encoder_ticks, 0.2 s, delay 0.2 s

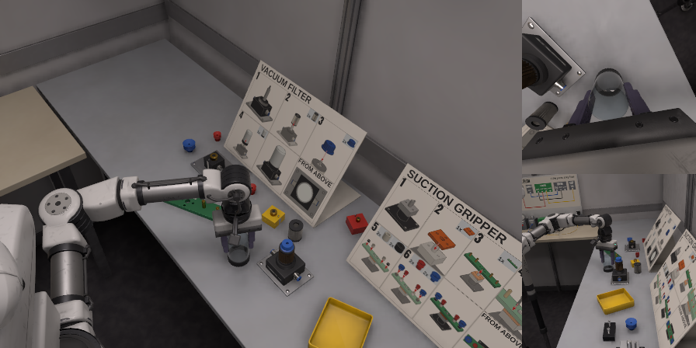R joints -96 98 84 106 -100 -93 -97, 594 322 52, 0 -1 -100, -100 7 0, 53. Torso joints 532. Camera 447 -354 1010, 20 67 -71, 96 -28 1
953,3166,3005,3258,910,986,949,53,532

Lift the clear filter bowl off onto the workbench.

950,3151,3020,3263,927,1001,951,42,530
